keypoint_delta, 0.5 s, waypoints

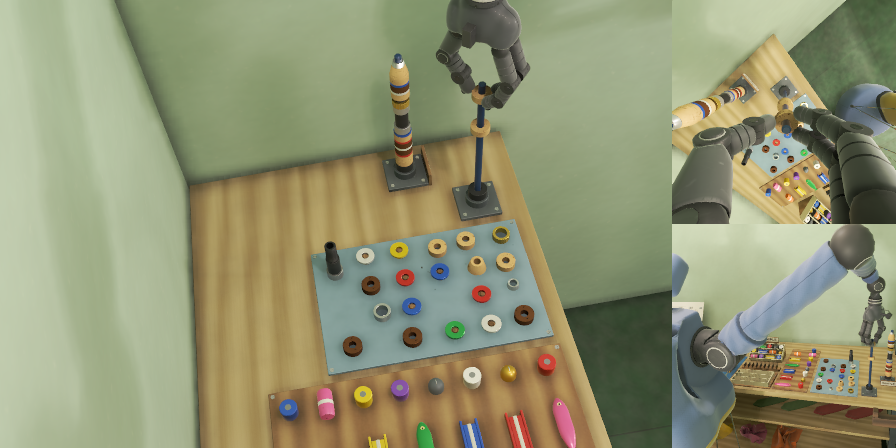R 126 936 944, 1 100 0, 83 0 -56, 21, tips 0 -22 175, 15 21 177, -15 22 177. Base. Camera 1220, -9 80 60, 99 11 0

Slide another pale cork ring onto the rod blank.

R500553499512500492488500509t500512496i500492498m500490497 B500500500
